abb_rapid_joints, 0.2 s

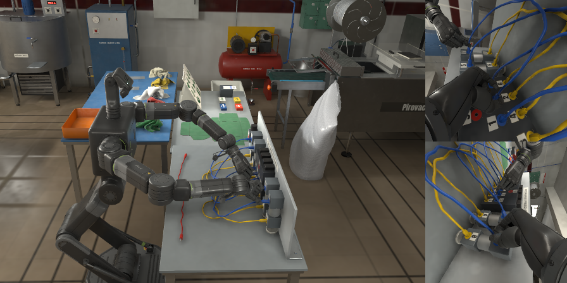R joints 91 49 -95 64 131 -44 -106, 664 -292 173, 65 0 -76, 1 100 1, 0, tips 17 39 125, 16 52 126, 6 45 63, -10 43 56, -22 42 51. L joints 90 15 -105 65 92 -22 -52, 661 -29 112, 65 0 -76, 0 100 0, 13, tips 15 -27 124, 15 -67 125, 6 -44 74, -10 -40 66, -21 -39 60. Torso joints 306. Base. Camera 367 -1594 1181, 5 88 -48, 100 -5 3
T_ROB_R: MoveAbsJ [90.8,48.8,-94.8,64.5,130.6,-43.8,-106.2], vmax, fine, tool0;
T_ROB_R: g_MoveTo 0.0;
T_ROB_R: Set_thumb [16.6,38.6,125.4];
T_ROB_R: Set_index [16.4,52.3,125.8];
T_ROB_R: Set_middle [6.4,44.6,63.5];
T_ROB_R: Set_ring [-10.2,42.8,56.4];
T_ROB_R: Set_little [-21.9,41.9,51.4];
T_ROB_L: MoveAbsJ [89.6,14.9,-105.2,65.4,92.2,-21.8,-52.0], vmax, fine, tool0;
T_ROB_L: g_MoveTo 13.4;
T_ROB_L: Set_thumb [14.7,-27.0,124.1];
T_ROB_L: Set_index [14.9,-67.1,124.9];
T_ROB_L: Set_middle [6.4,-43.7,74.1];
T_ROB_L: Set_ring [-10.0,-40.1,66.0];
T_ROB_L: Set_little [-21.3,-39.0,59.5];
Set_torso [305.5];
Set_base [0.0,0.0,0.0];

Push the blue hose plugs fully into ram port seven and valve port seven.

T_ROB_R: MoveAbsJ [90.7,48.7,-94.6,64.2,130.7,-43.7,-106.5], vmax, fine, tool0;
T_ROB_R: g_MoveTo 0.5;
T_ROB_R: Set_thumb [15.6,35.5,124.4];
T_ROB_R: Set_index [16.4,57.3,125.8];
T_ROB_R: Set_middle [6.4,44.6,69.5];
T_ROB_R: Set_ring [-10.2,40.8,62.4];
T_ROB_R: Set_little [-21.9,40.9,54.4];
T_ROB_L: MoveAbsJ [89.7,15.0,-105.3,65.6,92.1,-21.7,-51.8], vmax, fine, tool0;
T_ROB_L: g_MoveTo 10.0;
T_ROB_L: Set_thumb [14.7,-28.0,124.1];
T_ROB_L: Set_index [14.9,-66.1,124.9];
T_ROB_L: Set_middle [6.4,-43.8,74.1];
T_ROB_L: Set_ring [-10.1,-40.4,66.0];
T_ROB_L: Set_little [-21.1,-39.1,59.6];
Set_base [-0.1,0.0,0.0];
